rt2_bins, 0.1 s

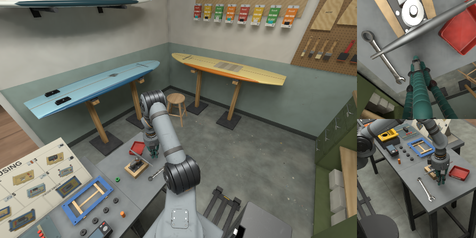R 486 -306 37, 0 1 -100, 97 26 0, 16. Base. Camera -9 99 853, 46 -63 -63, -81 -59 0

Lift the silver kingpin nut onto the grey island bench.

0 128 128 124 128 128 128 237 128 128 128
